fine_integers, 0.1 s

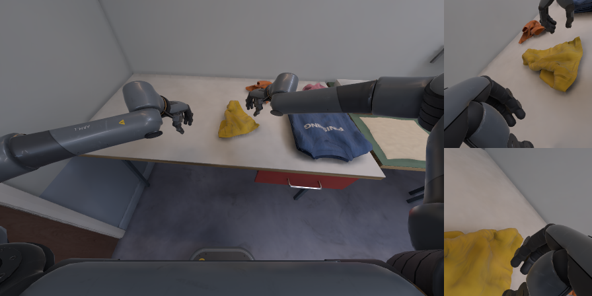R 713 -145 905, 11 5 -99, 90 41 12, 32, tips 17 22 123, 26 71 125, 6 71 124, -15 71 121. L 558 146 947, 5 -2 -100, -94 34 -5, 31, tips 17 -23 123, 26 -71 125, 6 -71 125, -15 -71 121. Base. Head 0 52. Camera 125 0 1357, 62 0 -78, 0 -100 0
71302,-14540,90507,16645,25826,1503,3228,1702,2204,12322,2568,7060,12457,560,7103,12443,-1475,7116,12093,55808,14571,94749,-17807,25512,-717,3138,1693,-2286,12349,2569,-7078,12466,560,-7069,12468,-1478,-7149,12089,0,0,0,15,9009

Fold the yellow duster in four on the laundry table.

69395,-16725,88984,17490,25617,960,2176,1749,2826,12223,2576,6742,12407,560,6979,12394,-1484,7016,12094,55830,14607,94768,-17804,25506,-717,3165,1693,-2201,12370,2556,-7124,12510,560,-7082,12492,-1492,-7209,12083,0,0,3,44,9002
